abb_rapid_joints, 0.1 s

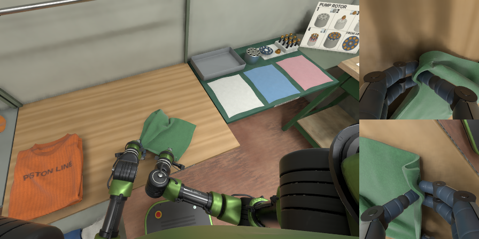R joints -63 -12 114 -62 -91 -96, 360 2 829, 38 -7 -92, -82 43 -37, 0, tips 0 -7 142, 12 8 144, -12 8 145. L joints -19 -27 125 -17 -37 -153, 425 125 829, 37 -13 -92, 93 -1 37, 0, tips 0 7 142, 12 -8 145, -12 -7 145. Torso joints 607. Base. Head -10 58. Camera 99 -12 1599, 52 -9 -85, -18 -98 0
T_ROB_R: MoveAbsJ [-63.2,-12.2,114.1,-62.0,-91.2,-95.8], vmax, fine, tool0;
T_ROB_R: g_MoveTo 0.0;
T_ROB_R: Set_thumb [0.0,-7.5,142.4];
T_ROB_R: Set_index [11.5,8.2,144.2];
T_ROB_R: Set_middle [-11.5,7.9,144.7];
T_ROB_L: MoveAbsJ [-18.7,-27.1,125.0,-17.3,-37.3,-153.2], vmax, fine, tool0;
T_ROB_L: g_MoveTo 0.0;
T_ROB_L: Set_thumb [0.0,7.0,142.2];
T_ROB_L: Set_index [11.5,-7.7,144.9];
T_ROB_L: Set_middle [-11.5,-7.3,144.7];
Set_torso [607.3];
Set_base [0.0,0.0,0.0];
Set_head [-10.1,58.0];

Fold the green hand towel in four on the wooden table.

T_ROB_R: MoveAbsJ [-63.5,-12.2,114.1,-62.0,-91.5,-95.6], vmax, fine, tool0;
T_ROB_R: g_MoveTo 0.3;
T_ROB_R: Set_thumb [0.0,2.6,137.4];
T_ROB_R: Set_index [11.5,-0.6,140.4];
T_ROB_R: Set_middle [-11.5,-1.1,140.7];
T_ROB_L: MoveAbsJ [-18.7,-27.3,125.2,-17.4,-37.3,-153.1], vmax, fine, tool0;
T_ROB_L: Set_thumb [0.0,-5.0,136.1];
T_ROB_L: Set_index [11.5,2.2,140.8];
T_ROB_L: Set_middle [-11.5,2.1,140.7];
Set_head [-10.0,58.0];
